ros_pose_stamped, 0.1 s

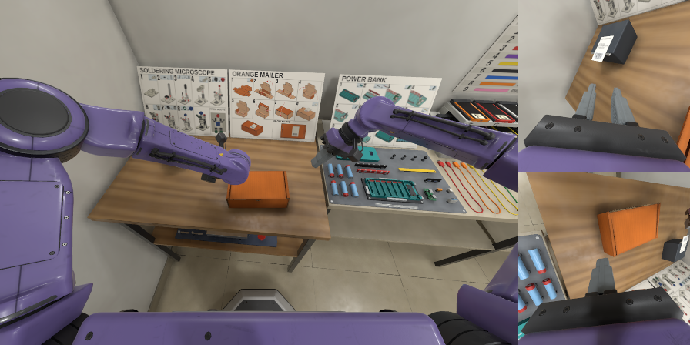R 529 -190 981, -1 50 -87, -1 87 50, 0. L 528 214 959, 45 73 -52, 21 -65 -73, 30. Base. Head 0 52. Camera 126 0 1436, 62 0 -78, 0 -100 0
right_pose: {position: {x: 0.5295, y: -0.1903, z: 0.9809}, orientation: {x: 0.006, y: -0.966, z: -0.259, w: 0.001}}
right_gripper: {position: 0.0000}
left_pose: {position: {x: 0.5283, y: 0.2142, z: 0.9585}, orientation: {x: -0.873, y: 0.001, z: -0.255, w: 0.416}}
left_gripper: {position: 0.0298}
base: {forward: 0.0000, left: 0.0000, turn_left: 0.000}
head: {pan: 0.000, tilt: 0.901}

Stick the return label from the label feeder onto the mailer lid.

right_pose: {position: {x: 0.5291, y: -0.1902, z: 0.9809}, orientation: {x: 0.006, y: -0.966, z: -0.259, w: 0.001}}
left_pose: {position: {x: 0.5341, y: 0.2425, z: 0.9564}, orientation: {x: -0.842, y: 0.105, z: -0.277, w: 0.451}}
base: {forward: -0.0002, left: 0.0000, turn_left: 0.000}
head: {pan: 0.001, tilt: 0.900}
